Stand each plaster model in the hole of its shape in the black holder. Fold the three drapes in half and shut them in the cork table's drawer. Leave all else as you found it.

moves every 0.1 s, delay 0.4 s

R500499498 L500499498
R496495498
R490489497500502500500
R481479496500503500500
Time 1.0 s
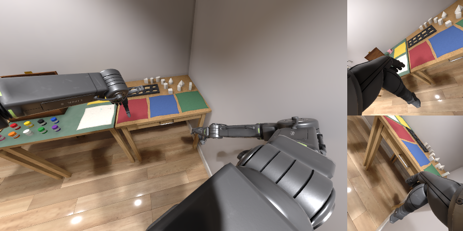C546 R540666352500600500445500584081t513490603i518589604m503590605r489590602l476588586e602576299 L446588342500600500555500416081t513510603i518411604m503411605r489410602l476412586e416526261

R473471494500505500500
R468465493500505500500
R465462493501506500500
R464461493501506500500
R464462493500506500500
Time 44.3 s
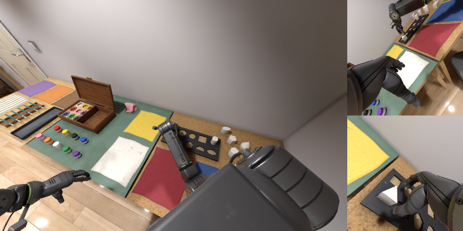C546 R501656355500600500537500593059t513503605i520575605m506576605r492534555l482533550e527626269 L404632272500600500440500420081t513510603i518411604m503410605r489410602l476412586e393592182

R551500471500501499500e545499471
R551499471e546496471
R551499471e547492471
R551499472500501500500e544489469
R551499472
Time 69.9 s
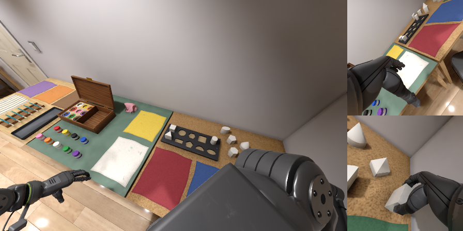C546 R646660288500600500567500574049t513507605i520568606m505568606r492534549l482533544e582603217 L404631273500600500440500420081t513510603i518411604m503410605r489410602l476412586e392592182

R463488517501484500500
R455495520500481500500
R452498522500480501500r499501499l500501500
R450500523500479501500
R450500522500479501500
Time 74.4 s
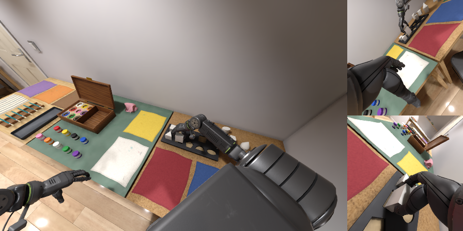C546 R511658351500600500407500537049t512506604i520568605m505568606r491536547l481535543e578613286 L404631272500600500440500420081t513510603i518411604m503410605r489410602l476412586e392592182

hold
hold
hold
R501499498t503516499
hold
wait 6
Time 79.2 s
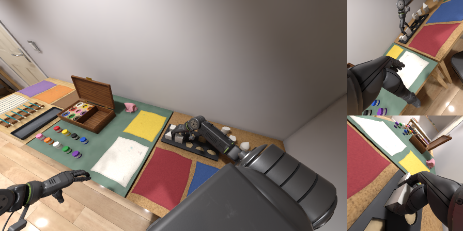C546 R510661352500600500407500536049t513506605i520568605m506568605r491536547l481535543e577614286 L404631272500600500440500420081t513510603i518411604m503410605r489410602l476412586e392592182

Rt499500500i500499500m500499500
Rt500499500i500501500m500501500
Rt500499500i500502500m500502500
Rt500499500i500502500m500502500
Rt500498500i500503500m500503500
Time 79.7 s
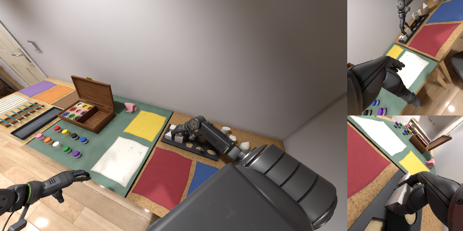C546 R510661352500600500407500536050t513506605i520568605m506568605r491536547l481535543e577614286 L404631272500600500440500420081t513510603i518411604m503410605r489410602l476412586e392592182

Rt500494500i500508500m500508500r500500502l501498502
Rt500496500r500499503l500499502
Rt499499500r500498506l500498504
Rl500500503
Rr500500503l500500502
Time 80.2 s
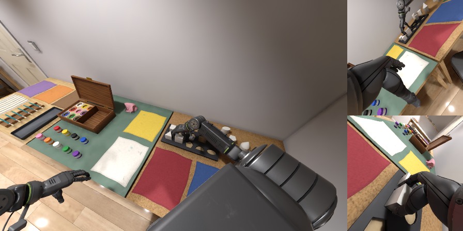C546 R510661352500600500407500536055t513503605i520571605m506571605r491536547l481535543e577614286 L404631272500600500440500420081t513510603i518411604m503410605r489410602l476412586e392592182

Rr500500502l501500501
Rl500500501
Rr500500502l500500501
Rl500500501
hold
Rt500497500i500503500m500503500l501500501
R500495499t500495500i500506500m500506500
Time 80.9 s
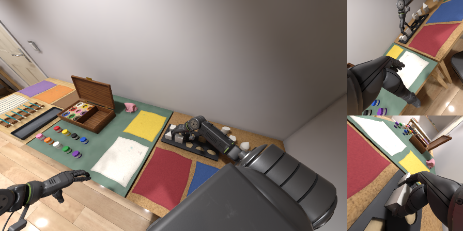C546 R510661352500600500407500536065t512500605i520578605m506578605r491534554l481534548e577614286 L404631272500600500440500420081t513510603i518411604m503410605r489410602l476412586e392592182

R500489499
R501480499l500499501
R503475499
R512474498500502500500
R524478497500505500500
R538486496500508500500
R549493495500510500500
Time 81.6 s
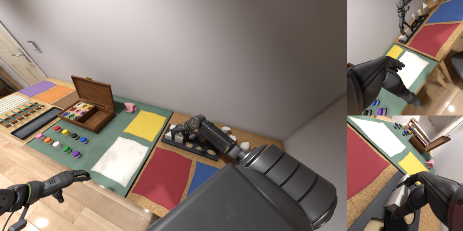C546 R510658351500600500407500536076t512495605i520584605m506584605r491534555l482533550e578613287 L404631272500600500440500420081t513510603i518411604m503410605r489410602l476412586e392592182

R556498494500511500500e528490471
R558500494500512500500
R559501493500512500500
R559501493500512500500
R559501493500512499500
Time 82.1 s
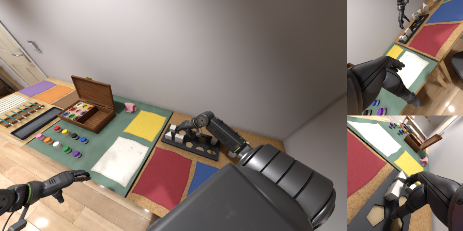C546 R521650350500600501410500543076t512495605i520584605m506584605r491534555l482533550e587609283 L404631272500600500440500420081t513510603i518411604m503410605r489410602l476412586e392592182

R559501494500513499500
R559501494499513499500
R559501494499512500500
R559501494500512499500
R559502494500512499500
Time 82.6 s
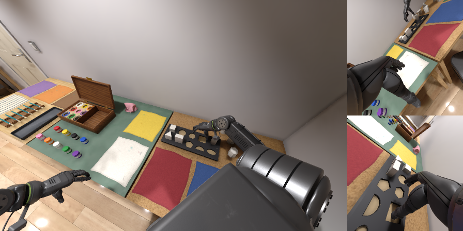C546 R546651348499600501419499558076t512495605i520584605m506584605r491534555l482533550e597604269 L404631272500600500440500420081t513510603i518411604m503410605r489410602l476412586e392592182

R559502493500513499500
R559501493500513500500
R559501493500513500500
R559501493500512499500
R559501493500512499500
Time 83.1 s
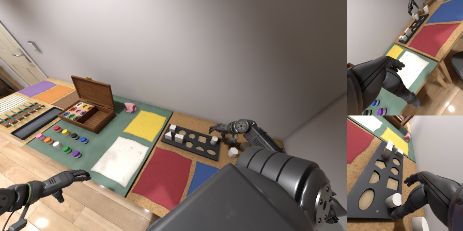C546 R568651346500600500429499571076t512495605i520584605m506584605r491534555l482533550e601601258 L404631272500600500440500420081t513510603i518411604m503410605r489410602l476412586e392592182

R559501493500512499500
R559501493500513500500
R557502493500512500500
R548507494500510499500
R536513496500508499500
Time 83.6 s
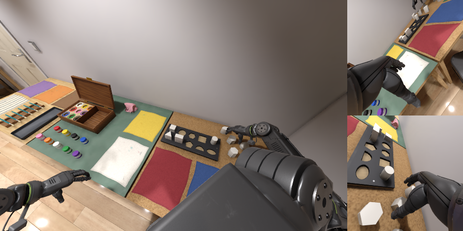C546 R596651343500600500445500583076t512495605i520584605m506584605r491534555l482533550e603598253 L404631273500600500440500420081t513510603i518411604m503410605r489410602l476412586e392592182

R522519498
R510522499
R502520499
R500515499
R500509499
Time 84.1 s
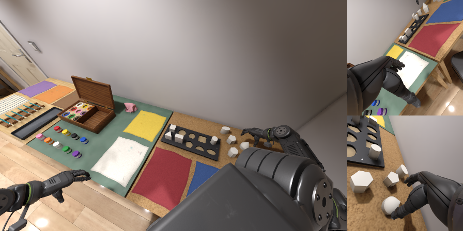C546 R618653341499600500459499591076t512495605i520584605m506584605r491534555l482533550e604597253 L404631273500600500440500420081t513510603i518411604m503410605r489410602l476412586e392592182

R500504499
hold
hold
hold
hold
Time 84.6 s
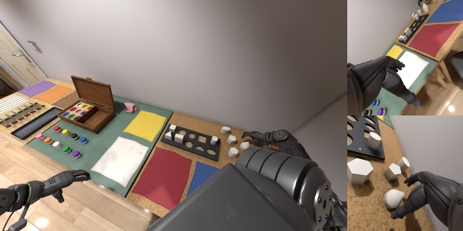C546 R620661341500600500460500592076t512495605i520584605m506584605r491534555l482533550e602600256 L404631272500600500440500420081t513510603i518411604m503410605r489410602l476412586e392592182

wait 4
R500503499
R499507499
R499512499
R499516499
R499518499500501500500
R499518499
R499516500
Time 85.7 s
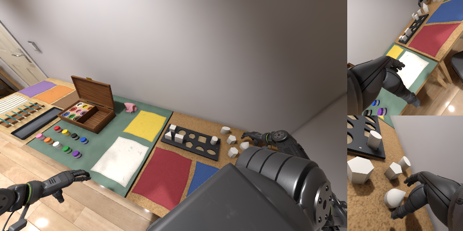C546 R620663341500600500461500592076t512495605i520584605m506584605r491534555l482533550e602600256 L404631273500600500440500420081t513510603i518411604m503410605r489410602l476412586e392592182

R500512499
R500507499
R500503499
hold
hold
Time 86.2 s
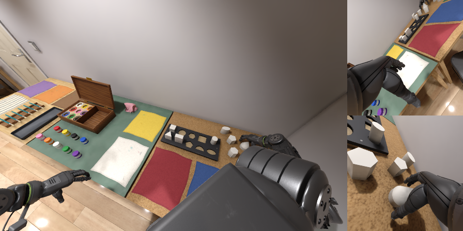C546 R620669341500600500461500592076t512495605i520584605m506584605r491534555l482533550e599603258 L404631272500600500440500420081t513510603i518411604m503410605r489410602l476412586e392592182

hold
Rt500505500i499495500m499495500
hold
Rt500504500i500495500m500495500
Rt500504500i500495500m500495500
Rt500504500i500495500m500495500
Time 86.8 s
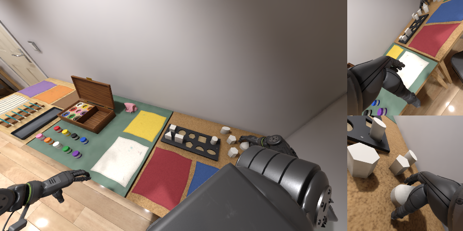C546 R620672341500600500461500592076t512495605i520584605m506584605r491534555l482533550e599604259 L404631272500600500440500420081t513510603i518411604m503410605r489410602l476412586e392592182

Rt500504500i500495500m500495500
Rt500504500i500495500m500495500
Rt500504500i500495500m500495500
Rt500504500i500495500m500495500
Rt500504500i500495500m500495500
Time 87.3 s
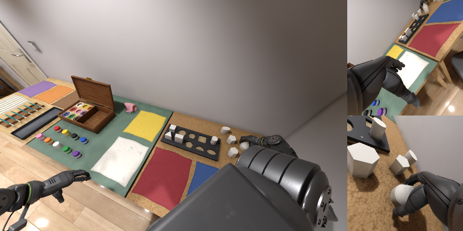C546 R620672341500600500461500592059t513503605i520574605m505575605r491534555l482533550e599604259 L404631272500600500440500420081t513510603i518411604m503410605r489410602l476412586e392592182

Rt500504500i500495500m500495500
Rt500501500i500499500m500499500
Rt500507500i500498500m500498500r500500499l501500499
Rt501513499i500495500m500495499r500500497l501500498
Rt501516498i499493499m500493498
Rl501500498
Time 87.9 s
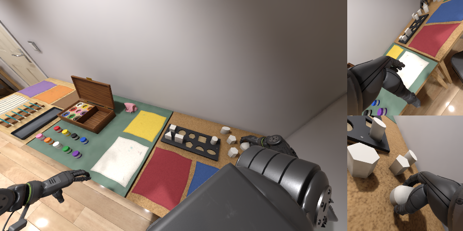C546 R620672341500600500461500592048t513507605i520568605m505568605r491534555l482533550e599604259 L404631272500600500440500420081t513510603i518411604m503410605r489410602l476412586e392592182

Rt501516498i499491499m500491498r500500498l501500498
Rr500500498
Rr500500498l500500498
hold
Rr500500498l500500498
hold
R500498499
R500493499r500501498l500501499
R500487499
R500478499
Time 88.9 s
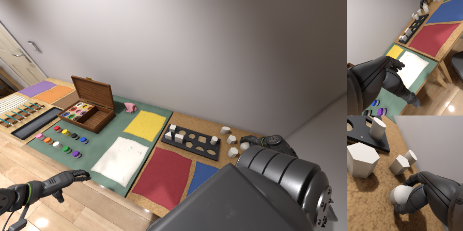C546 R620672341500600500461500592046t513509604i520567605m505567605r492534550l482533545e598604259 L404631272500600500440500420081t513510603i518411604m503410605r489410602l476412586e392592182

R499471499
R500467499
R499466500
R492467502
R483470504
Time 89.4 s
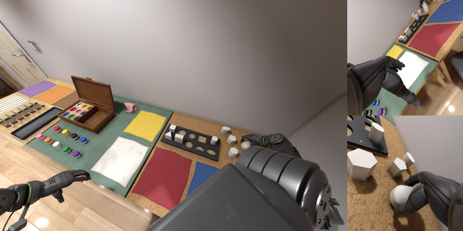C546 R620667341500600500461500592046t513509604i520567605m505567605r492534548l482534544e600603257 L404631272500600500440500420081t513510603i518411604m503410605r489410602l476412586e392592182

R470480507
R459489510
R451496512
R448498513
R447499513
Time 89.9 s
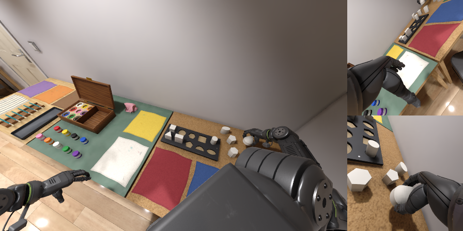C546 R616654342500600500461500592046t513509604i520567605m505567605r492534548l482534544e603598253 L404631272500600500440500420081t513510603i518411604m503410605r489410602l476412586e392592182

R447499513
R447499513
R448499513
R448499513
R448499513
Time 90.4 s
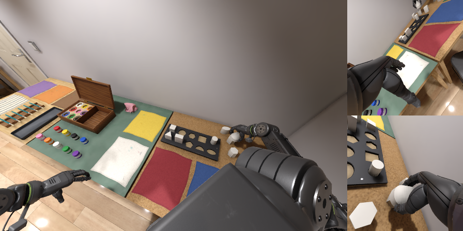C546 R596652347501600500461500592046t513509604i520567605m505567605r492534548l482534544e602600253 L404631272500600500440500420081t513510603i518411604m503410605r489410602l476412586e392592182

R448498513
R448498513
R448498513500499501500
R448499513
R448499513
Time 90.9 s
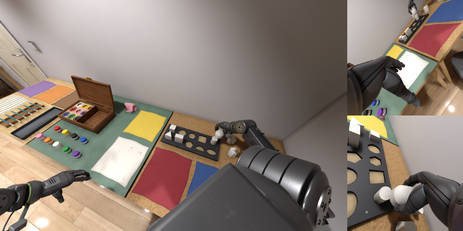C546 R573652353501600500461500592046t513509604i520567605m505567605r492534548l482534544e597605259 L404631272500600500440500420081t513510603i518411604m503410605r489410602l476412586e392592182

R448499513
R448498513
R448498513
R448499513
R449499513
